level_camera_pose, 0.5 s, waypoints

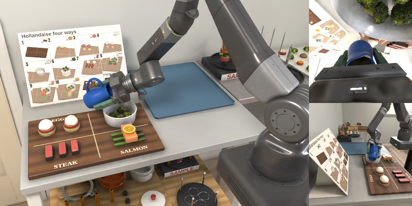R -196 581 909, -91 42 -4, 21 38 -90, 75. Base. Camera 696, 1 55 83, 100 -3 0
R451645477409542496521538410075 B500500500

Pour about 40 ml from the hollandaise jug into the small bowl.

R451645477404527496515541410065
